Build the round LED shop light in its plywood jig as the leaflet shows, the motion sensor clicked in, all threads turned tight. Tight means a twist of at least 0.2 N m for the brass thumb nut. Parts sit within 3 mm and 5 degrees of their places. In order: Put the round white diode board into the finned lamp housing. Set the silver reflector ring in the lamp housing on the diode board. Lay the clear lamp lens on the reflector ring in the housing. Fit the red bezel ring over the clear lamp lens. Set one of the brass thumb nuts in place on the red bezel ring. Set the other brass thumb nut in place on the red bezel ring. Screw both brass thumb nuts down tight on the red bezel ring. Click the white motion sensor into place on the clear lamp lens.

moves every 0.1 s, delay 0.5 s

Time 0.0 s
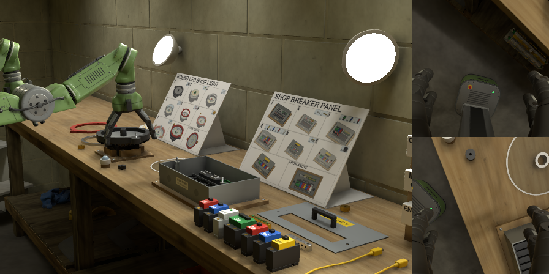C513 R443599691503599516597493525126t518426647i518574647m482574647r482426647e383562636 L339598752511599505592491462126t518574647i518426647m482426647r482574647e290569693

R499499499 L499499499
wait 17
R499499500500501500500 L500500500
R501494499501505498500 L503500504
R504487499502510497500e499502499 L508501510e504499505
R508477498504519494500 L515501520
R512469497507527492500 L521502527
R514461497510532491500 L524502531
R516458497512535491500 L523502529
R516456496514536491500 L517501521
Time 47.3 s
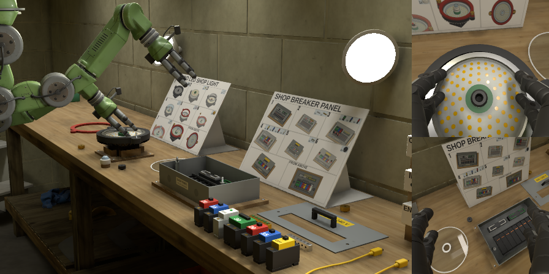C513 R489551693569572504506500400126t518426647i518574647m482574647r482426647e391558673 L429610775562574527540500408095t518556647i518444647m482439646r482562646e320594748

R495552530500493500500t500505500i500489500m500489500r500511500 L487462524500494499500m500500499r500500499
R495555531500493500500t500506500i500489500m500489500r500511500 L481462537500491499500m500506501r500494501
R495555532500494500500t500507500i500489496m500489496r500511496 L477464546501488500500m500506501r500493501
R495555532501494499500t500508499i500489491m500489491r500511491 L475465550501487500500m500506501
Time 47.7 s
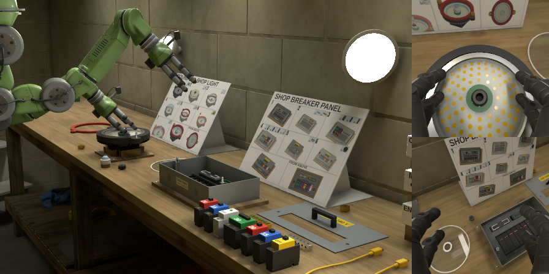C513 R488558697569572506509500400108t518438647i518562647m482562647r482438647e391564674 L428608775561574527540500408096t518556646i518444647m482438646r482562646e320592748

R496555532501493499500t500508500i500488486m500488486r500512486 L474465551501487500500m500503501r500497501
R496555531500493500500t500509496 L473465552501486500500
R496554530500493500500t500509492 L474465551501486500500
R496549528501494500500t500509489i500498496m500498496r500502496 L474465551501486499500
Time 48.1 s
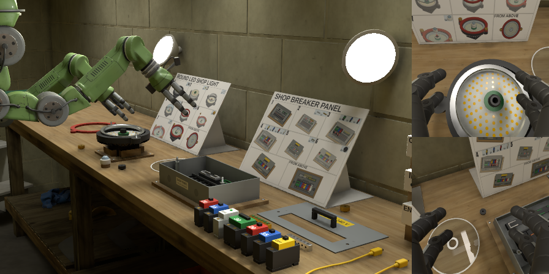C513 R487579709568573512517500402088t518445647i518549647m482549647r482451647e385574674 L424593785560574531547500412096t518556646i518444647m482438645r482562645e323588750

R496543524501495500500 L474465551501487499500
R497530517501496500500t500503495 L474465551501487500500
R498517511t500503496 L474465551501487500500
R498507504500499499500t500504496 L475467547501487500500
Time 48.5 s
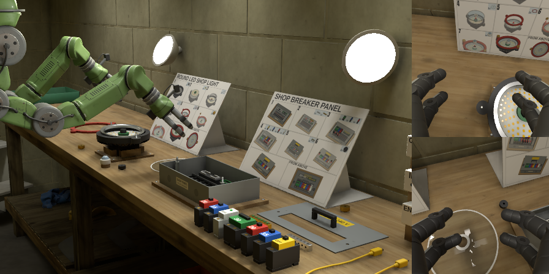C513 R485603723566573518526500404062t518456646i518534634m482534634r482466634e381582675 L413579807553573542562500422096t518556646i518444647m482443646r482557646e326582755

Rt500504500i500493498m500493498r500507498 L478470541501489500500
R499500499t500499501i500500501m500500501r500500501 L484478529501492500500
Rt500500499i500501501m500501501r500499501 L490486517501495500500
hold
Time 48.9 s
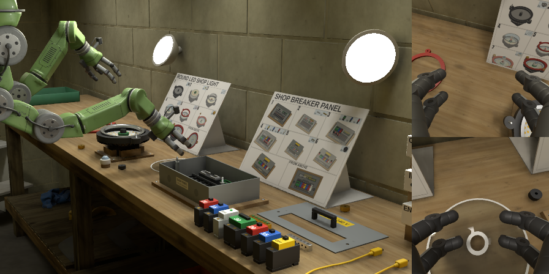C513 R484621733565573523533500406051t518465635i518532630m482532630r482468630e380587677 L403565829545573552576500435096t518556646i518444647m482443647r482557647e331574764

Rt500501498 L499498501
hold
L499499499
hold
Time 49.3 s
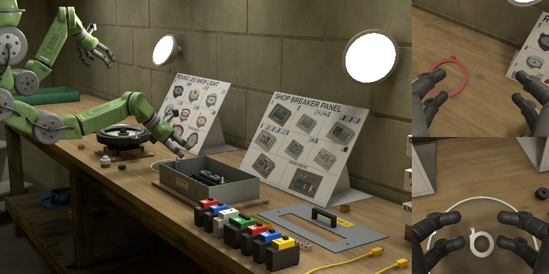C513 R484623734565572523534500406044t518468633i518528630m482528630r482472630e380588677 L394553846536572559585500447096t518556646i518444647m482443647r482557647e334565774

hold
R500499499
hold
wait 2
R499504498
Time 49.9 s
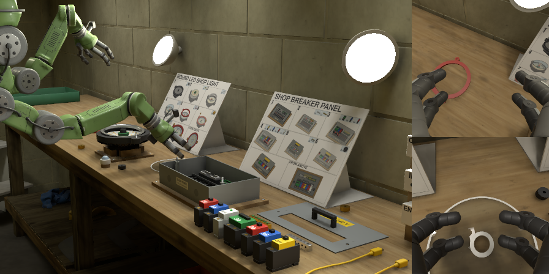C513 R484623734565572524534500406046t518469631i518531631m482531631r482469631e380588677 L393551848535572560586501449096t518556646i518444647m482443647r482557647e335564775

R499511498500499501500
R499517498
R500517499
R499515499
R499510499
R499505499
Rr500499500
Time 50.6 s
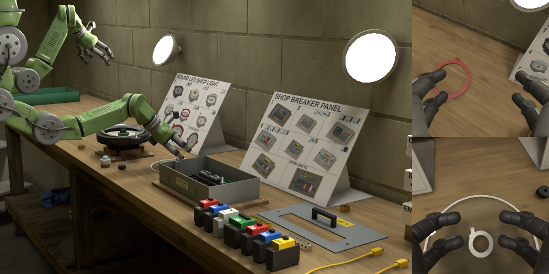C513 R484624734565572523534500406046t518469631i518531631m482531631r482469631e380588676 L393551848535572560586501449096t518556646i518444647m482443647r482557647e335564775

hold
Rt500502500i500497500m500497500r500503500
Rt500507499i500491499m500492500r500509500
Rt500504500i500495499m500495500r500505500
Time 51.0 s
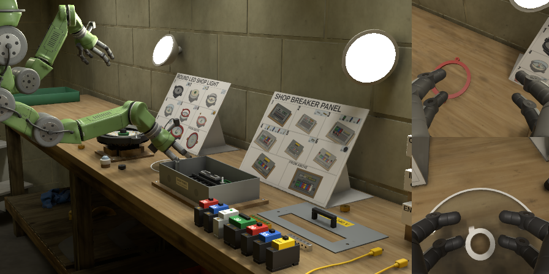C513 R484631734564573524535500406046t518469631i518531631m482531631r482469631e379589676 L393551848535572560586501449096t518556646i518444647m482443647r482557647e335564775

Rt500502499i500495498m500495499r500505499
Rt500502499i500494498m500494498r500506498
Rt500504498i500493497m500492497r500508497
hold
Rt500503499i500496499m500491498r500509498
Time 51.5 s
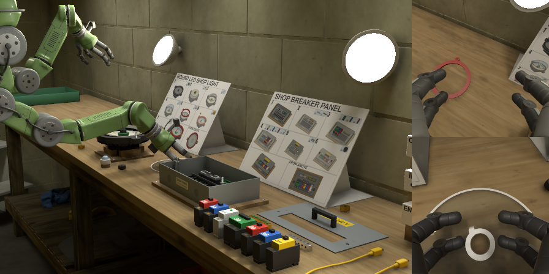C513 R484631734564573524535500406041t518471631i518528631m482529630r482471630e380589676 L393552848535572560586501449096t518556646i518444647m482443647r482557647e335564775

Rt500502500
hold
hold
hold
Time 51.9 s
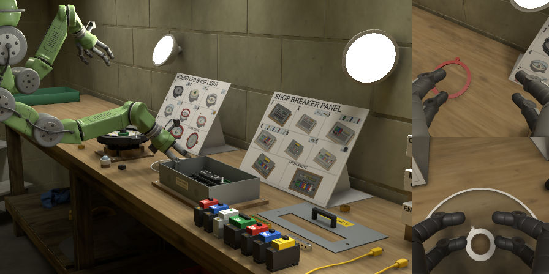C513 R484631734564573524535500406030t518475629i518521628m482526629r482474629e380589676 L393552848535572560586501449096t518556646i518444647m482443647r482557647e335564775

R499503498500500500500
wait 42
R498502499
R498500499
R499494499
R499486498
R500472499
R499464499
R499467500
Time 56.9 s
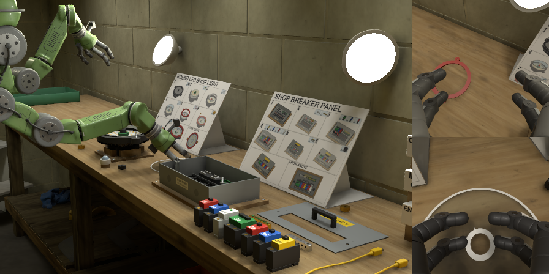C513 R484631734564573524535500406022t518478629i518517627m482525630r482475630e379590676 L393551848535572560586501449096t518556646i518444647m482443647r482557647e335564775

R499476500
R499488499
R500495499
hold
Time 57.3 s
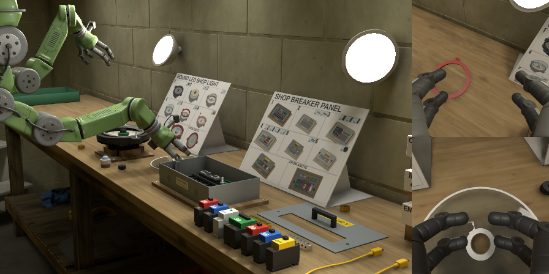C513 R484626734564573524535500406022t518478629i518517627m482525630r482475630e379588676 L393552848535572560586501449096t518556646i518444647m482443647r482557647e335564775

hold
hold
hold
hold
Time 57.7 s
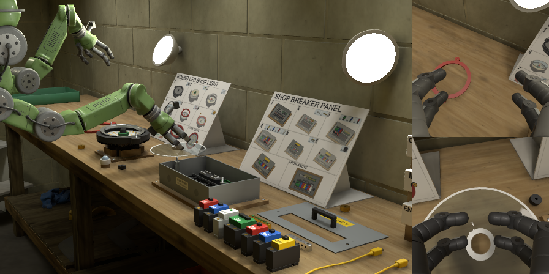C513 R484615734565572524535500406022t518478629i518517627m482525630r482475630e380585677 L393551848535572560586501449096t518556646i518444647m482443647r482557647e335564775

hold
hold
hold
hold
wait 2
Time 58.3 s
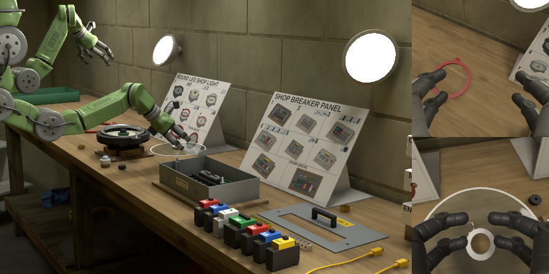C513 R484615734564573524535500406022t518478629i518517627m482525630r482475630e381585677 L393551848535572560586501449096t518556646i518444647m482443647r482557647e335564775

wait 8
R495493502500499500500
R491485506500497500500
R484471511500495500500
R478460516500492500500
R472456521500490501500
R468457525500490501500
R462467530500489501500
R457478534499489501500
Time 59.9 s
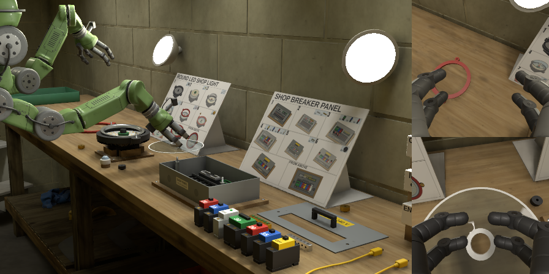C513 R482612736564573526538500407022t518478629i518517627m482525630r482475630e380585677 L393552848535572560586501449096t518556646i518444647m482443647r482557647e335564775

R453489538499489501500
R450497540500489501500
R450505539500488501500
R451509538500488501500
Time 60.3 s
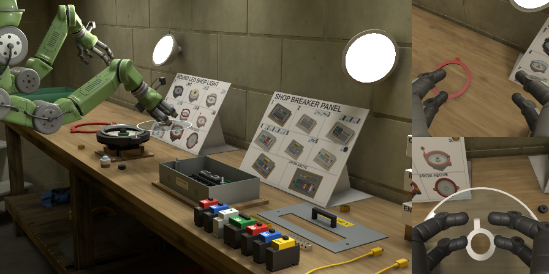C513 R470595745560573534549500413022t518478629i518517627m482525630r482475630e378580678 L393551848535572560586501449096t518556646i518444647m482443647r482557647e335564775

R455516535500489501500
R461522531500491500500
R472524521500493500500
R482521513501495501500
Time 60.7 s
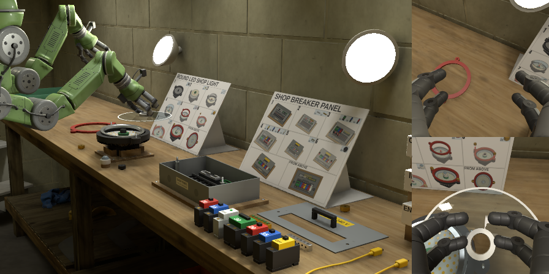C513 R450591762553574542562500422022t518478629i518517627m482525630r482475630e374578681 L393552848535572560586501449096t518556646i518444647m482443647r482557647e335564775

R491514505
R497508501
R499503499500500500500
hold
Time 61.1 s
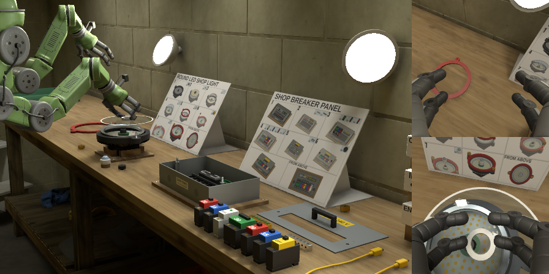C513 R434597775547574548572499431022t518478629i518517627m482525630r482475630e369580683 L393552848535572560586501449096t518556646i518444647m482443647r482557647e335564775

hold
hold
hold
R500498498
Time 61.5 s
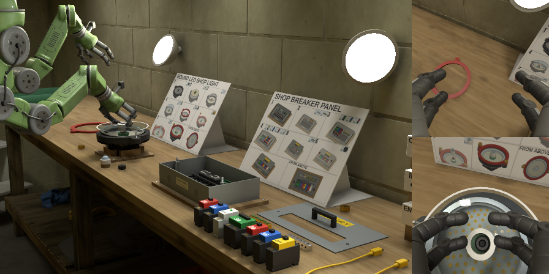C513 R429605779544574550575500434022t518478629i518517627m482525630r482475630e368582682 L393552848535572560586501449096t518556646i518444647m482443647r482557647e335564775

hold
hold
hold
hold
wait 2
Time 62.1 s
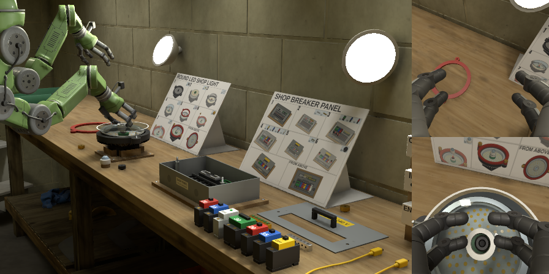C513 R429605779544574550575500434022t518478629i518517627m482525630r482475630e368582682 L393552848535572560586501449096t518556646i518444647m482443647r482557647e335564775

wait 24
R500497498
R500495498
R500494498
R501495498
R501499498
R500504499
R499509499499500500500
R499512499
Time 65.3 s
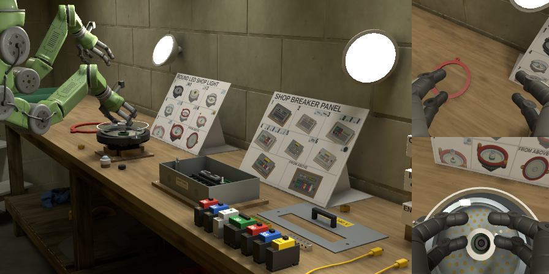C513 R430603779544574550575500434022t518478629i518517627m482525630r482475630e368582682 L393552848535572560586501449096t518556646i518444647m482443647r482557647e335564775

R499512499
R499510498r500508497
R499508498t500498501i500503502m500495498r500504499
Rt500493502i500510503m500501499r500497501
